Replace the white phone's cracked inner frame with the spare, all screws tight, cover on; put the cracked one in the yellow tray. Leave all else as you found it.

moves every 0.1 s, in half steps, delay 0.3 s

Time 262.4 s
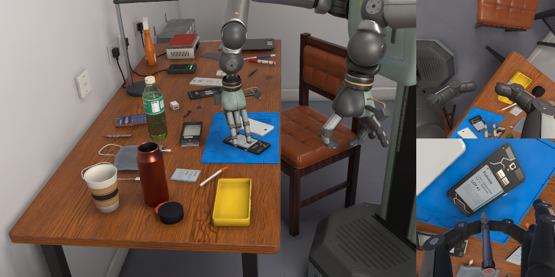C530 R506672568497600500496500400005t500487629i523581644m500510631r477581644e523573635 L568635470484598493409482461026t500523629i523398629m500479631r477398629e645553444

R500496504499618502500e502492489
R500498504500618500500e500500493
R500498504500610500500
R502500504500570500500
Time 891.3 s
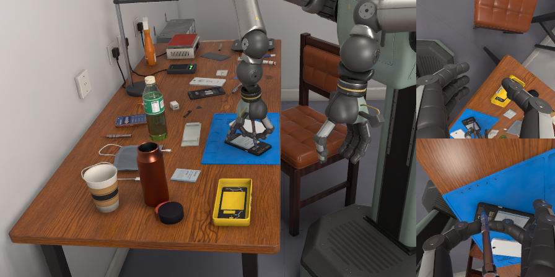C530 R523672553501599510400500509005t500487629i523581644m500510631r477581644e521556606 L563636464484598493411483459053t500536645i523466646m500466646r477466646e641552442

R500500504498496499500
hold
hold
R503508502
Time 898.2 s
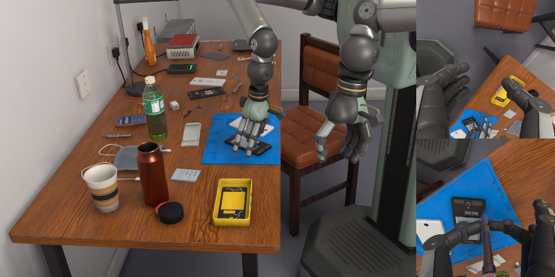C530 R524672552490599502475500403005t500487629i523581644m500510631r477581644e515566612 L563636464484598493411483458053t500536645i523466646m500466646r477466646e641552442

R504500505498382499500
R504498505498382499500e503484527
R504498505500382500500
R503498507500380500500
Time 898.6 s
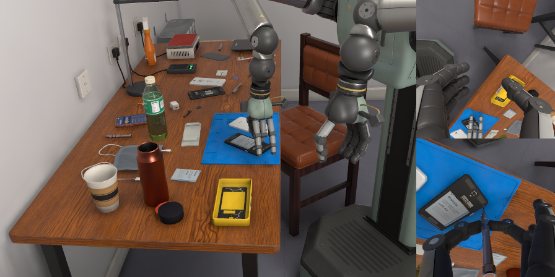C530 R524672552491599494550500414005t500487629i523581644m500510631r477581644e516562617 L563636464484598493411483459053t500536645i523466646m500466646r477466646e641552442

R501498505500380500500e505486512
R500498504500382500500
R501498505500382500500e508484495
R500500504500382500500
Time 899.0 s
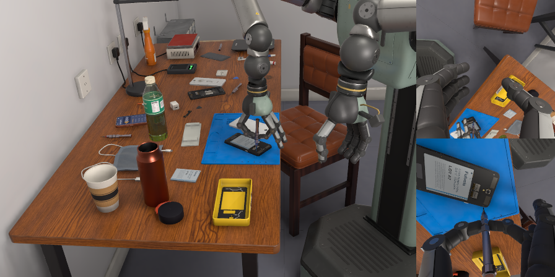C530 R525672552498599490599500485005t500487629i523581644m500510631r477581644e517559621 L563636465484598493411483459053t500536645i523466646m500466646r477466646e641552442

R498498503498382499500e511480478
R497498505498382499500
R497498505500382500500e505496475
R498498503499386502500e493520484
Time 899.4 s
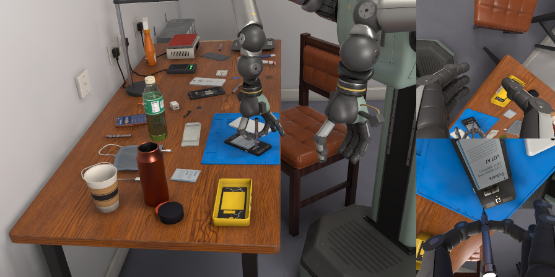C530 R525672553507599492574500567005t500487629i523581644m500510631r477581644e519555619 L563635464484598493411483459053t500536645i523466646m500466646r477466646e641552442

R499500502500386500500e487532487
R497500501500382500500e490530482
R499500502500382500500e496518479
R500498500500382500500
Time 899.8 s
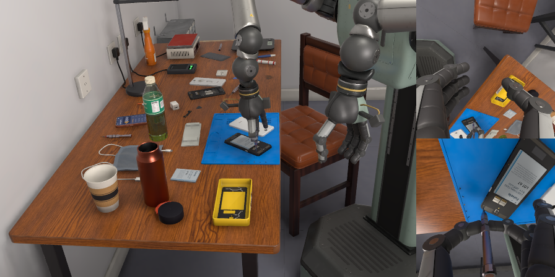C530 R524672554510599502485500599005t500487629i523581644m500510631r477581644e518557615 L563636464484598493411483459053t500536645i523466646m500466646r477466646e641552442

R498498499500380500500e508496467
R499498497500380500500
R501498498498382499500
R500498500500388500500
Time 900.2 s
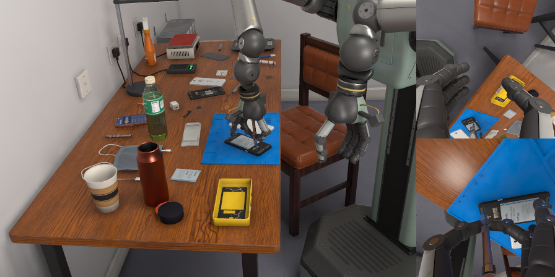C530 R523672553506599509420500560005t500487629i523581644m500510631r477581644e519558609 L563636464484598493411483459053t500536645i523466646m500466646r477466646e641552442

R500498500500426500500
R502498501500472500500
hold
hold
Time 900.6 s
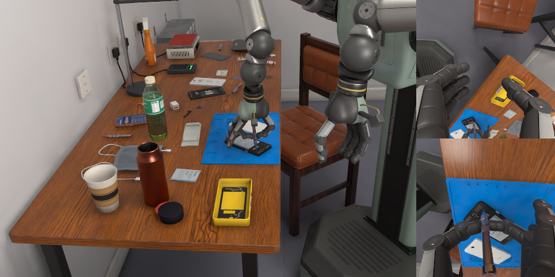C530 R523672552498599511401500487005t500487629i523581644m500510631r477581644e522553604 L563636464484598493411483458053t500536645i523466646m500466646r477466646e641552442

R501508503
R501516503
R501512503
R499502502498508499500
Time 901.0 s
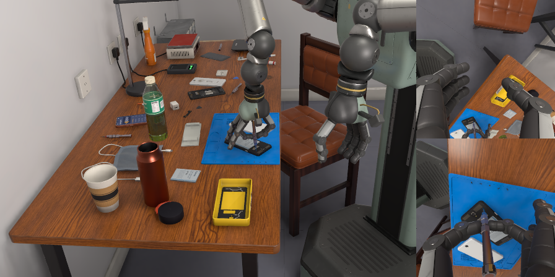C530 R523674553498599511401500486005t500487629i523581644m500510631r477581644e522554604 L563636464484598493411483459053t500536645i523466646m500466646r477466646e641552442

R500502504498546499500
R501502505500586500500
R501504505500606500500
R501502505500610500500
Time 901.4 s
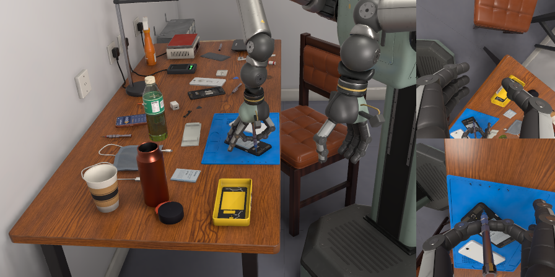C530 R523674553500599510400500501005t500487629i523581644m500510631r477581644e521556605 L563636464484598493411483458053t500536645i523466646m500466646r477466646e641552442

R504502505500610500500
R504504505500614500500e483530536
R506504506500614500500
R507504504500612500500
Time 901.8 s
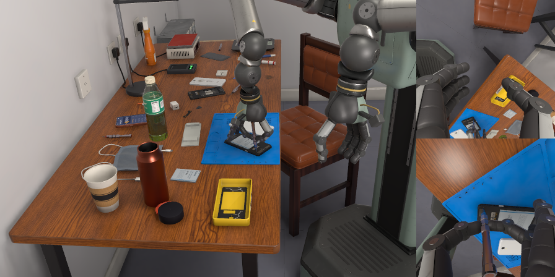C530 R523674553508599507431500572005t500487629i523581644m500510631r477581644e516563612 L563636464484598493411483459053t500536645i523466646m500466646r477466646e641552442

R505504503502612501500
R506504501500612500500
R506504501500612500500e492528530
R504504500500612500500
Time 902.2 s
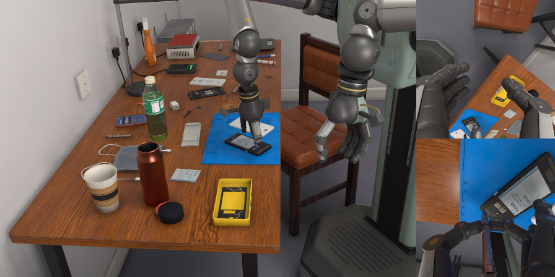C530 R524674553510600498517500599005t500487629i523581644m500510631r477581644e514569620 L563636465484598493411483459053t500536645i523466646m500466646r477466646e641552442

R504504500500612500500
R504504500500606500500
R504504500501566498500
Re499502497
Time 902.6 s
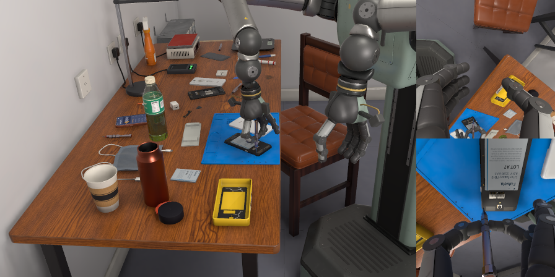C530 R525674553506600492578501562005t500487629i523581644m500510631r477581644e512574627 L563636465484598493411483459053t500536645i523466646m500466646r477466646e641552442

R502504501498504499500
hold
hold
R501494503
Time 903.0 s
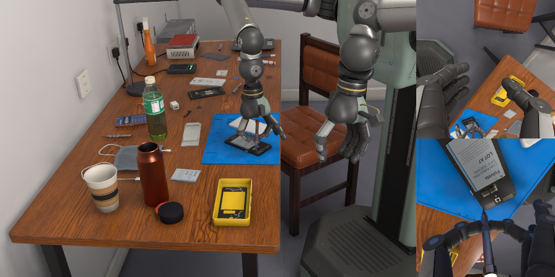C530 R525674553503599490593501537005t500487629i523581644m500510631r477581644e512575627 L563636464484598493411483458053t500536645i523466646m500466646r477466646e641552442

R501486503
R502488501
hold
hold
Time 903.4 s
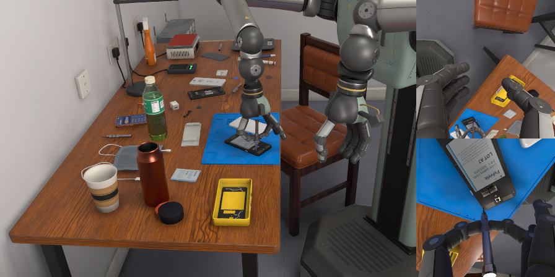C530 R525673553504599490593500537005t500487629i523581644m500510631r477581644e512575628 L563636464484598493411483459053t500536645i523466646m500466646r477466646e641552442

hold
R501508503
R501514503
R501510503
R501504503500508500500
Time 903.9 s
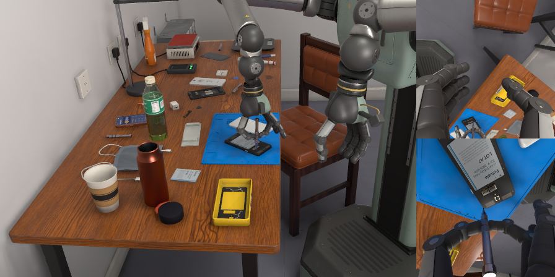C530 R525673553504599490593500537005t500487629i523581644m500510631r477581644e512575628 L563635465484598493411483459053t500536645i523466646m500466646r477466646e641552442

R502504501500546500500
R501504498500588500500
R501504498500606500500e499514486
R500504500500610500500
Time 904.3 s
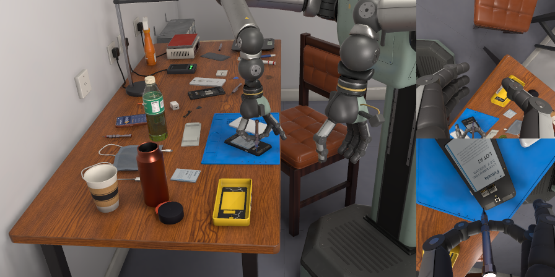C530 R525674553503599489595500531005t500487629i523581644m500510631r477581644e512576628 L563635465484598493411483459053t500536645i523466646m500466646r477466646e641552442

R500504500500612500500
R498504499500612500500e504492463
R498502499500612500500e507474457
R497504501500612500500e509472457
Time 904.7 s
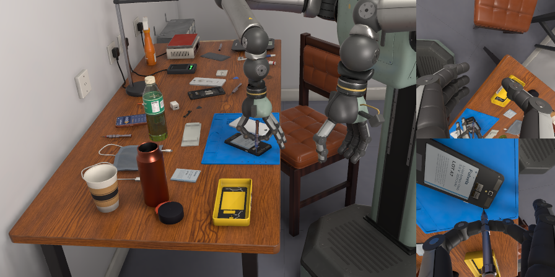C530 R524674552495599490590500456005t500487629i523581644m500510631r477581644e511579626 L563636465484598493411483458053t500536645i523466646m500466646r477466646e641552442

R497502501500612500500e508484458
R496502502500612500500e509482461
R495504504500612500500e512474460
R497502505500612500500e509486468
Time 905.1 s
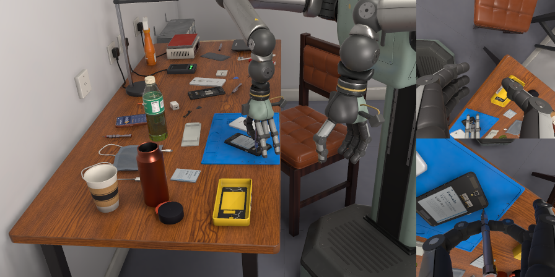C530 R524674552489599498518500402005t500487629i523581644m500510631r477581644e513573617 L563636464484598493411483458053t500536645i523466646m500466646r477466646e641552442

R498502503500612500500
R497502505500606500500e500514484
R499502506500566500500
R500502504
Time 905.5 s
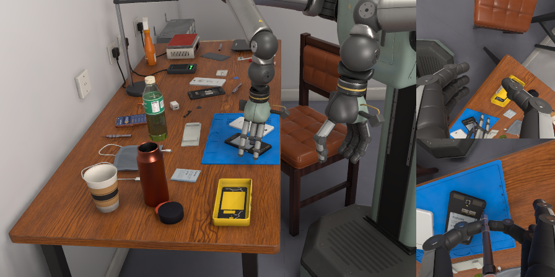C530 R523674552491599505448500414005t500487629i523581644m500510631r477581644e514571611 L563636464484598493411483458053t500536645i523466646m500466646r477466646e641552442

Re502498497
hold
hold
R501494503
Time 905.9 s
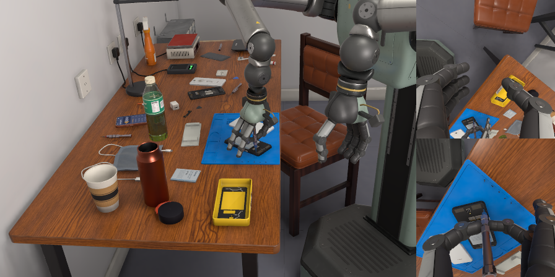C530 R523674552494599509419500441005t500487629i523581644m500510631r477581644e514570610 L563636464484598493411483459053t500536645i523466646m500466646r477466646e641552442

R501486503
R501488503
hold
hold
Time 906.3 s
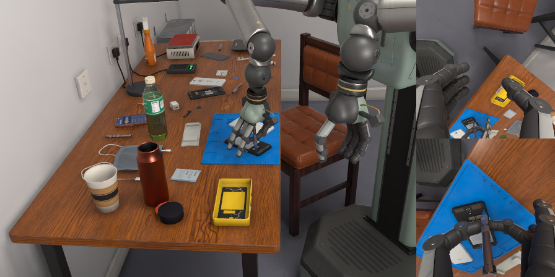C530 R523673552494599509419500441005t500487629i523581644m500510631r477581644e515569611 L563636464484598493411483458053t500536645i523466646m500466646r477466646e641552442

hold
R502498501
R502498501500494500500
R503498499500452500500
R504498500500406500500e503480507
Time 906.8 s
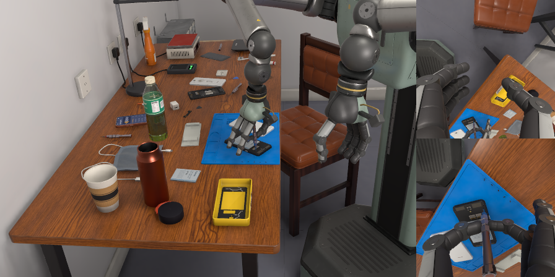C530 R523672552494599509420500441005t500487629i523581644m500510631r477581644e515569611 L563636464484598493411483459053t500536645i523466646m500466646r477466646e641552442

R506498501500386500500
R505498503498382499500e503482514
R503498502498382499500
R503498502498382499500e502484524
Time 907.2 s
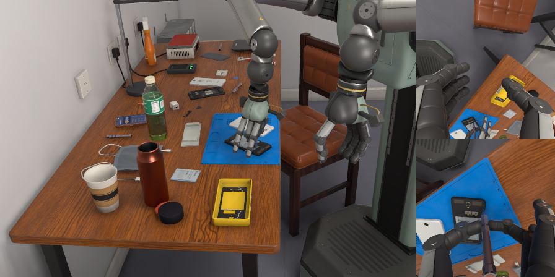C530 R523672552490599504464500407005t500487629i523581644m500510631r477581644e515566612 L563636464484598493411483458053t500536645i523466646m500466646r477466646e641552442

R504500505500382500500
R504498505500382500500e502486524
R504498505500382500500
R501498505498382499500e503486523
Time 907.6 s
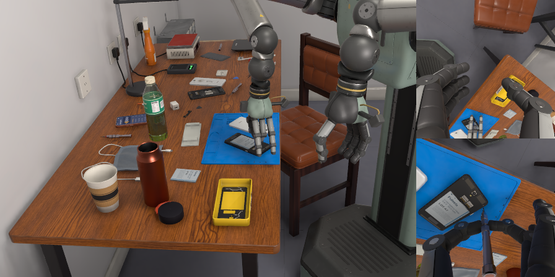C530 R524672552491599495550500413005t500487629i523581644m500510631r477581644e516562617 L563636464484598493411483458053t500536645i523466646m500466646r477466646e641552442

R501500505498380499500
R501498505500382500500
R501498505500382500500e508484495
R500498504500380500500
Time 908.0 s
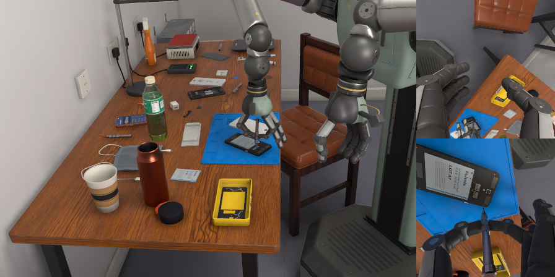C530 R525672552500599489600500496005t500487629i523581644m500510631r477581644e517559622 L563636465484598493411483459053t500536645i523466646m500466646r477466646e641552442

R499498506500382500500e511478478
R497498505498382499500
R496498502498384499500e505496475
R498500503500386500500e495516481
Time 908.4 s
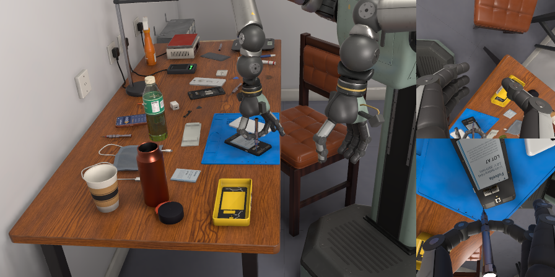C530 R525672553507599493574500567005t500487629i523581644m500510631r477581644e519555619 L563635464484598493411483459053t500536645i523466646m500466646r477466646e641552442

R498500503500384500500e491524483
R497500501500382500500e492526479
R498498499500382500500e494522478
R500498500498380499500
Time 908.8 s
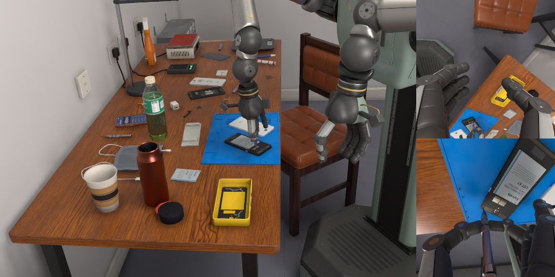C530 R524672554511599501496500600005t500487629i523581644m500510631r477581644e518556615 L563635464484598493411483459053t500536645i523466646m500466646r477466646e641552442

R498498499498382499500e509494468
R498498499499382502500e508494470
R500500500499380502500
R500498500500388500500
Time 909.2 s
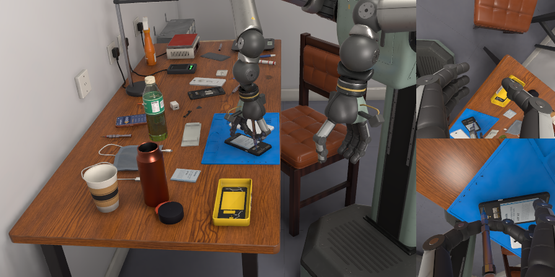C530 R523672553505599509414500551005t500487629i523581644m500510631r477581644e519558609 L563636464484598493411483459053t500536645i523466646m500466646r477466646e641552442

R500498500500426500500
R502498501500472500500
hold
hold
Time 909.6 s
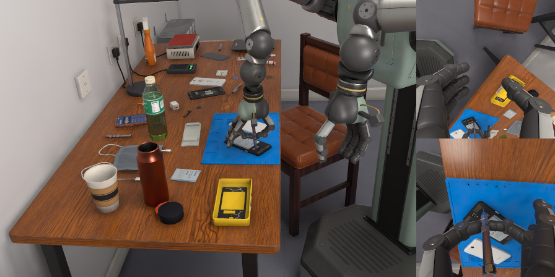C530 R523672553498599511401499489005t500487629i523581644m500510631r477581644e522554604 L563636464484598493411483458053t500536645i523466646m500466646r477466646e641552442

R501508503
R502516501
R502512501
R501502503500508500500
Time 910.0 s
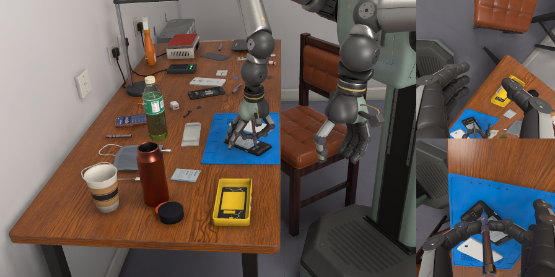C530 R523673553498599511401500486005t500487629i523581644m500510631r477581644e522554604 L563636464484598493411483459053t500536645i523466646m500466646r477466646e641552442

R501502505500546500500
R501502505500588500500
R501502505500608500500
R503502507500610500500e481532533
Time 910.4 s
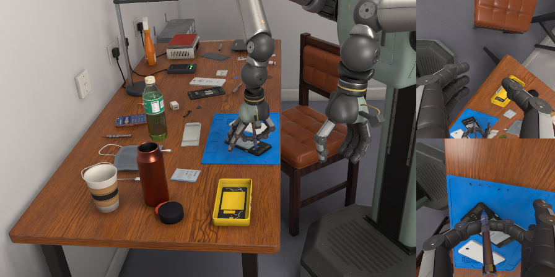C530 R523674553500599511400500500005t500487629i523581644m500510631r477581644e521556604 L563636464484598493411483458053t500536645i523466646m500466646r477466646e641552442

R503502507500612500500
R506502506500610500500
R504504505500612500500
R505504503500614500500e485528540
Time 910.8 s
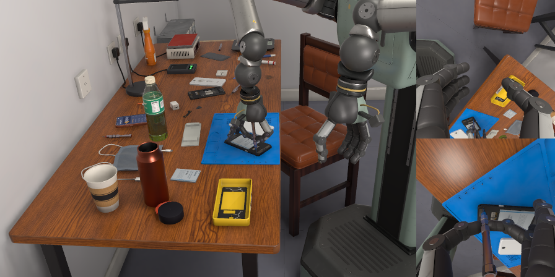C530 R523674553508599507439500579005t500487629i523581644m500510631r477581644e517563611 L563636464484598493411483459053t500536645i523466646m500466646r477466646e641552442

R507504504500612500500
R507504504500610500500
R505504503500612500500
R504504500500614500500
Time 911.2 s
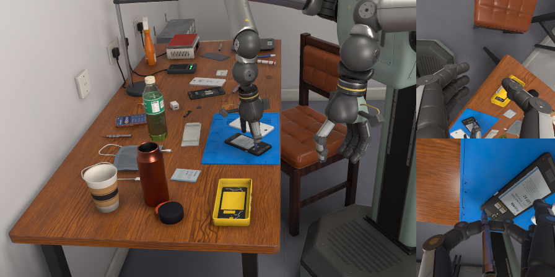C530 R524674553510599499507500600005t500487629i523581644m500510631r477581644e514569620 L563635465484598493411483459053t500536645i523466646m500466646r477466646e641552442

R504504500500612500500e495524516
R504504500501604498500
R504502500501564498500
R502502501500524500500
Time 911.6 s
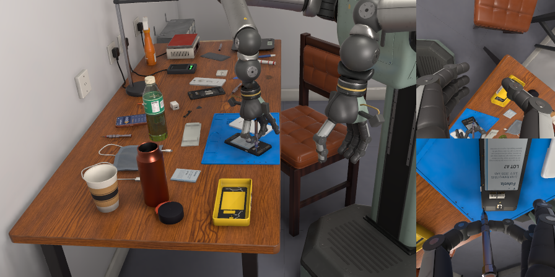C530 R525674553506599491579501562005t500487629i523581644m500510631r477581644e512574627 L563635465484598493411483459053t500536645i523466646m500466646r477466646e641552442

hold
hold
R502494504
R501486503
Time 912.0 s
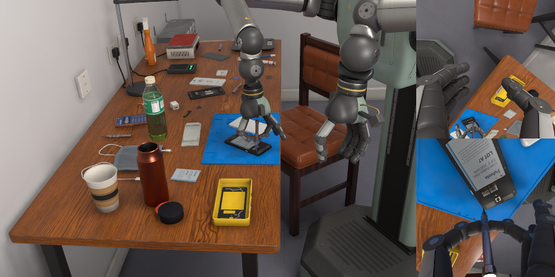C530 R525674553503599490593501537005t500487629i523581644m500510631r477581644e512576628 L563636464484598493411483459053t500536645i523466646m500466646r477466646e641552442

hold
R502494501
hold
hold
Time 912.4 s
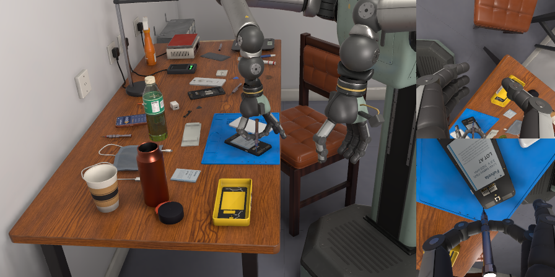C530 R525673553504599490593500537005t500487629i523581644m500510631r477581644e512575628 L563636464484598493411483459053t500536645i523466646m500466646r477466646e641552442

R501508503
R500516504
R500512504498500499500
R501502503498508499500
R502504501500546500500e499506497
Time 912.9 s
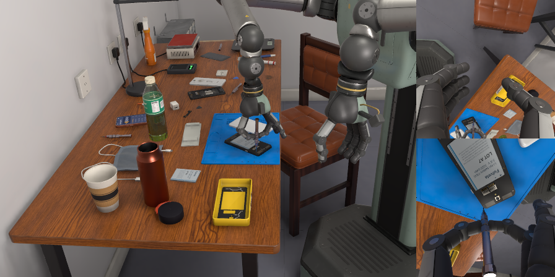C530 R525674553504599490593500537005t500487629i523581644m500510631r477581644e512576628 L563636464484598493411483459053t500536645i523466646m500466646r477466646e641552442

R503504499502586501500
R503504499500606500500
R501504498500612500500e498514485
R500504500500612500500
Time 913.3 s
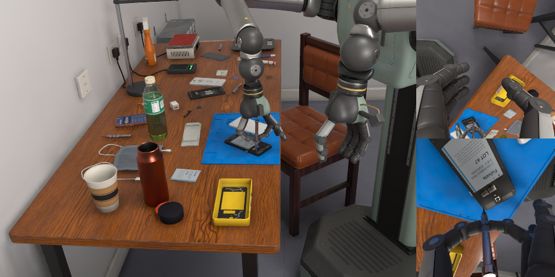C530 R525674553500599489600500506005t500487629i523581644m500510631r477581644e512577628 L563636465484598493411483458053t500536645i523466646m500466646r477466646e641552442

R498504499500612500500e504492463
R498504499500612500500e506478459
R497504501500612500500e508472458
R496502502500612500500e510474455
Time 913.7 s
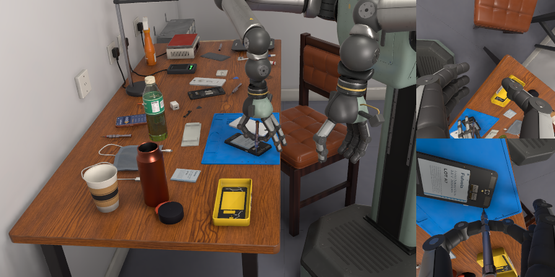C530 R524674552493599491579500438005t500487629i523581644m500510631r477581644e512578624 L563636465484598493411483459053t500536645i523466646m500466646r477466646e641552442

R496502502500612500500e511474458
R496504502500612500500e512476460
R497502505500612500500
R497502505500612500500e502506480
